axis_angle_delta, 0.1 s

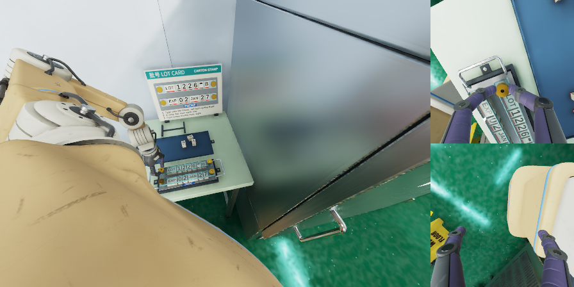R -3 -303 597, 0 0 -100, 0 100 0, 126, tips 0 -74 146, 0 74 147. L 140 477 915, 0 1 -100, 81 59 0, 19, tips 0 18 146, 0 -18 146. Base. Head 43 50. Camera 67 55 1519, 46 43 -77, 68 -73 0

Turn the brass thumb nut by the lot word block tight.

right position: 0.0 0.0 0.0; thumb: 0.0 0.0 0.0; index: 0.0 0.0 0.0
left position: 0.1 -0.3 0.0; rotation: 0.00 0.00 -1.00 29.0; gripper: 0.4; thumb: 0.0 -1.1 -0.4; index: 0.0 1.4 -0.5
base: 0.0 0.0 0.0
